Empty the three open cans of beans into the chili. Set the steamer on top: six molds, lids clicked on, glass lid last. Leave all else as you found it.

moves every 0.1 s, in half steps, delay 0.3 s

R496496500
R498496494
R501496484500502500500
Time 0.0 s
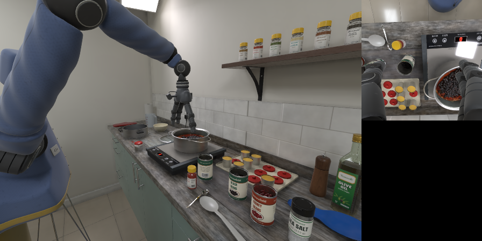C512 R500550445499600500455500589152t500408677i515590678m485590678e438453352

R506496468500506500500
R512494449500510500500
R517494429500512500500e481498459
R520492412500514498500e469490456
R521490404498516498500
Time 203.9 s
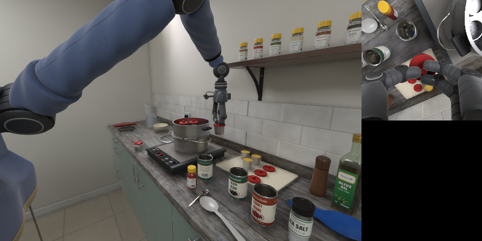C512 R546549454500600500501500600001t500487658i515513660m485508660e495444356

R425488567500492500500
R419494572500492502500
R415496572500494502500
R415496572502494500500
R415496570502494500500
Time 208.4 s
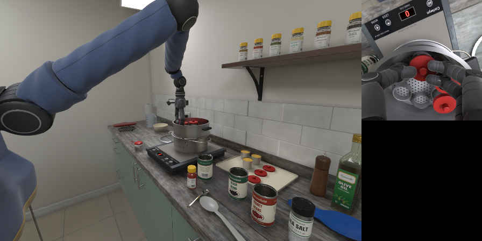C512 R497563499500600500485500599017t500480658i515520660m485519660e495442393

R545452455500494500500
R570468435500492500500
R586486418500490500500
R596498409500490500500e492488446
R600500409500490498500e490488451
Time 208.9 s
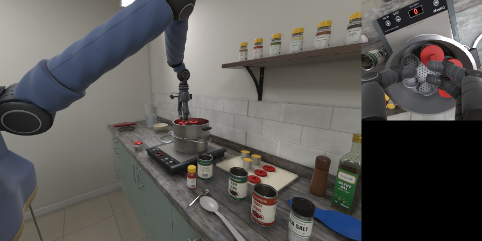C512 R504553493500600500482500598018t500479658i515519660m485519660e492437386

R600502409500488498500e493492458
R596504409500488498500
R594510409500488498500
R588524412500488498500
R576544416498490498500
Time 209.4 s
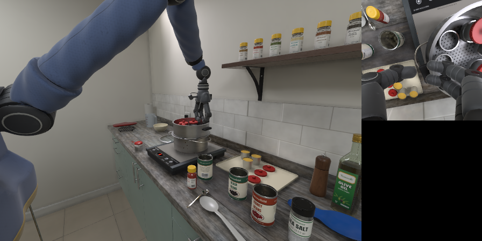C512 R530553469499600500472499596018t500479658i515519660m485519660e489433370

R565566421498490498500
R555584424500488498500
R549594424500488498500
R549596424500488498500
R553592434500488498500
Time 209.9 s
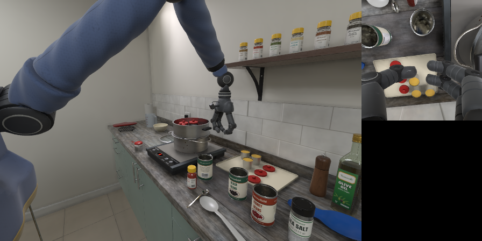C512 R551565447499600500462500592018t500479658i515519660m485519660e490435361

R566586445500488498500
R577574460500490498500
R587562476500490498500
R581546488500492496500
R560530496500494496500
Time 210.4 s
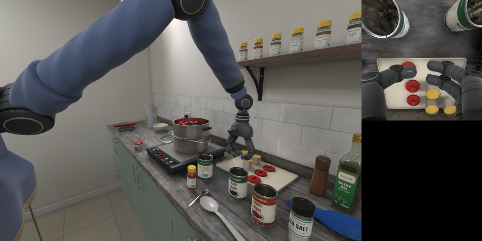C512 R568590429499600500452499587018t500479658i515519660m485519660e497447357

R534514500
R512502501
R500496502500500498500
hold
hold
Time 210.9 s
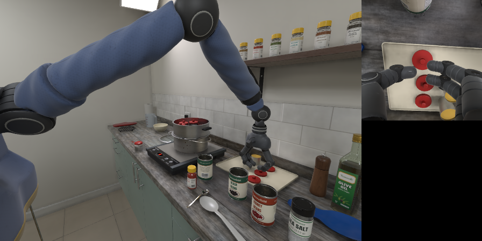C512 R584600426499600500447499585018t500479658i515519660m485519660e503457365

hold
hold
hold
R496496502
hold
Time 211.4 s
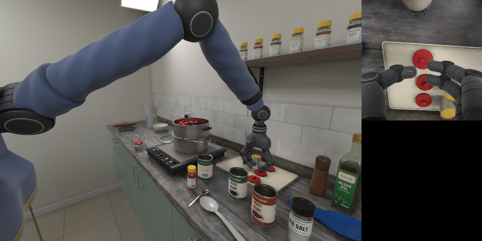C512 R584600426500600500447500585018t500479658i515519660m485519660e503457365

hold
hold
hold
hold
hold
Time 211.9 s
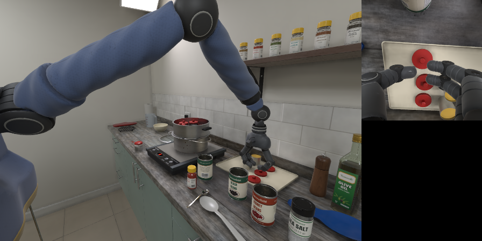C512 R584600426500600500447500585018t500479658i515519660m485519660e503457366

hold
hold
hold
hold
hold
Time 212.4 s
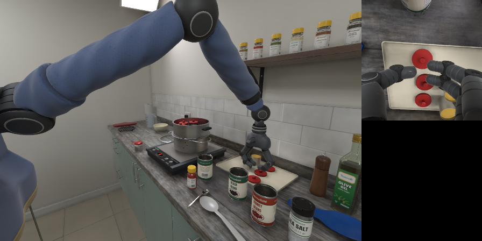C512 R584600426500600500447500585018t500479658i515519660m485519660e503457366

hold
hold
hold
hold
hold
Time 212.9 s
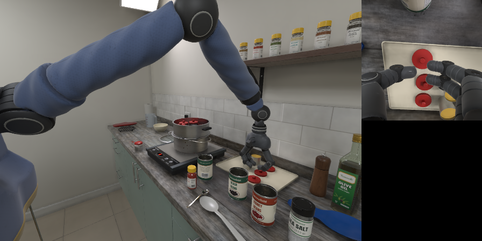C512 R584600426500600500447500585018t500479658i515519660m485519660e503457366

hold
hold
hold
hold
hold
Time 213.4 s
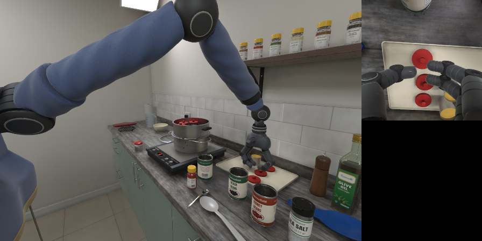C512 R584600426500600500447500585018t500479658i515519660m485519660e503457366

hold
R498506500
R498516498
R498528498
R498536498
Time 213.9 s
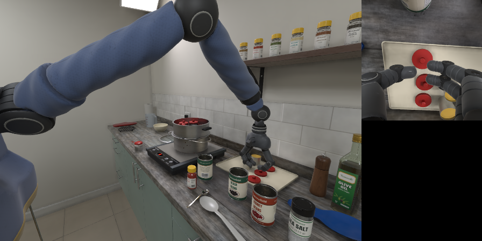C512 R584600426500600500447500585018t500479658i515519660m485519660e503457366

R498542498
R498540500
R496532500
R496520500
R498510498
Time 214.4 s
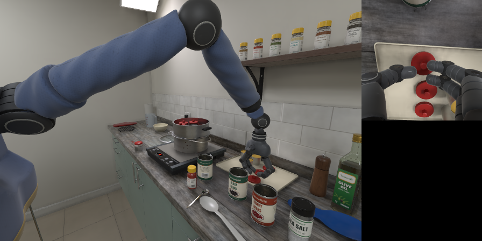C512 R584609426500600500447500585018t500479658i515519660m485519660e506462366

R498504500
hold
Ri500501500
hold
Rt500500501
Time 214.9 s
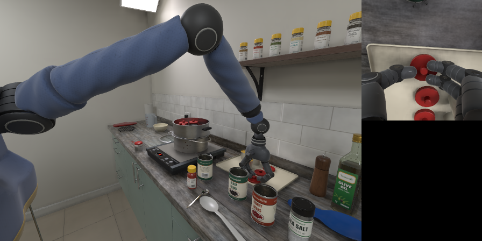C512 R584614426500600500447500585018t500479658i515519660m485519660e507465367

hold
hold
hold
hold
Rt500505500i500496500m500495500
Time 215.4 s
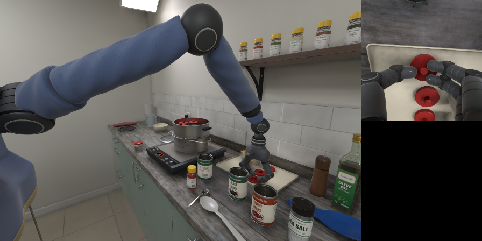C512 R584614426500600500447500585018t500479658i515520660m485520660e507466367

hold
Ri500495500m500495500
Rt500503500i500495500m500495500
Ri500501501m500496501
Rt500498501m500496501
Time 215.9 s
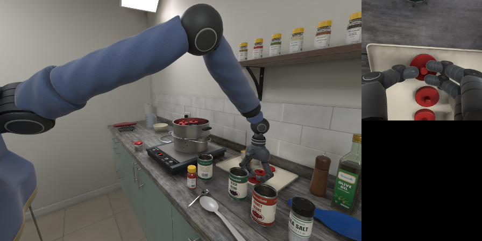C512 R584614426500600500447500585010t500483658i515517660m485516660e507466367

Rm500496500
Ri500502500m500495500
Rt500502500i500498500m500500499
Rt500504499i500497499m500500499
Rt500505498i500496499m500499499
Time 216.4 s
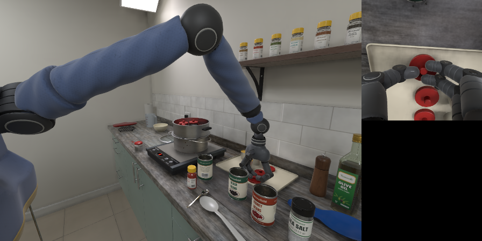C512 R584614426500600500447500585006t500484658i515516660m485509660e507466367

hold
Ri500496499m500498499
hold
R496496500t500503499
R498492500
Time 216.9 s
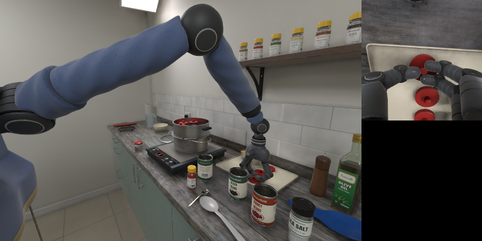C512 R584614426500600500447500585003t500486657i515514659m485508659e507466367

R498482500m500499500
R498466500t500502500i500497499
R496448502
R497432508
R500426522
